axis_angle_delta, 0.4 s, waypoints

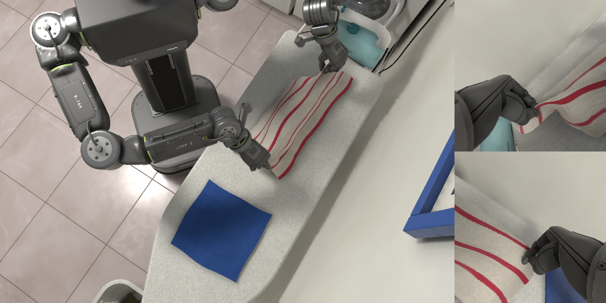R 465 198 975, -6 9 -99, 84 54 0, 0, tips 10 43 97, 16 29 100, 3 54 104, -9 36 100, -24 40 91. L 285 469 1001, 1 -7 -100, -84 -54 3, 0, tips 13 -27 104, 18 -37 104, 3 -38 105, -10 -40 99, -23 -40 92. Camera 693 37 2003, -25 8 -96, 31 95 -1

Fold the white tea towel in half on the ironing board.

right position: -2.8 -2.2 4.0; rotation: 0.59 -0.78 0.19 1.2; thumb: 0.8 2.0 -1.4; index: -0.2 -1.3 -1.0; middle: 0.1 -0.8 -0.3; ring: 0.0 0.0 -0.1
left position: -1.3 -0.6 6.0; rotation: -0.94 0.20 -0.26 6.7; thumb: 0.7 -4.3 -2.7; index: -0.3 2.2 -1.4; middle: 0.2 1.3 -0.8; ring: 0.0 -0.1 0.1; little: 0.1 0.0 0.0
